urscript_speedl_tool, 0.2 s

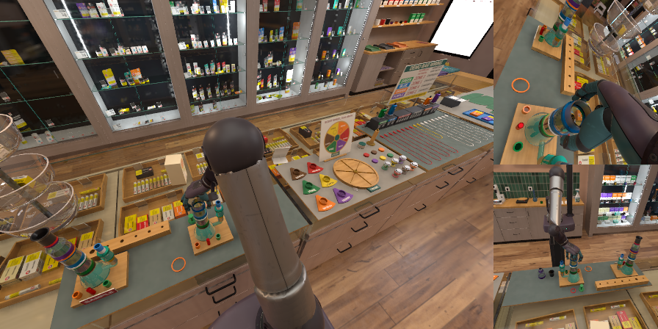R -193 650 476, 0 100 1, -100 0 -3, 65, tips 15 7 125, 24 87 125, 6 86 126, -10 41 61, -21 40 55. Base. Camera 866, 0 66 75, 100 0 0

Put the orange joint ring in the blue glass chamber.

speedl(in_tool([-0.001, 0.001, -0.061, 0.00, 0.00, 0.00]), a=5)
rq_move(82)
set_thumb([0.000, 0.000, 0.000])
set_index([0.000, 0.000, 0.000])
set_middle([0.000, 0.000, 0.000])
set_ring([0.000, 0.001, 0.005])
set_little([0.000, 0.000, 0.000])
set_base([0.000, 0.000, 0.00])
